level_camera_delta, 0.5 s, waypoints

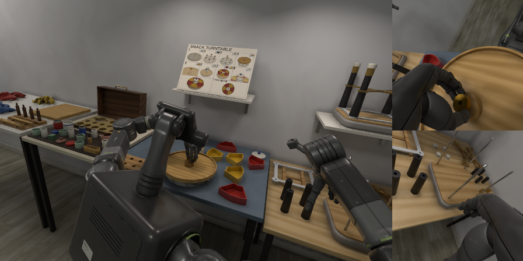R 416 399 498, 0 100 0, 91 0 41, 96, tips 15 -12 123, 21 106 124, 4 106 125, -13 107 122, -28 104 102. L 11 506 899, 1 100 0, -47 1 88, 22, tips 16 -27 124, 24 -64 125, 7 -63 125, -10 -42 56, -22 -42 50. Base. Camera 594, 3 37 93, 100 -8 0

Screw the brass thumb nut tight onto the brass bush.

R500500499500500500500t500500500 L499500498501577501485t503467487i498516494m499513494r500500500l501501501 B500500500
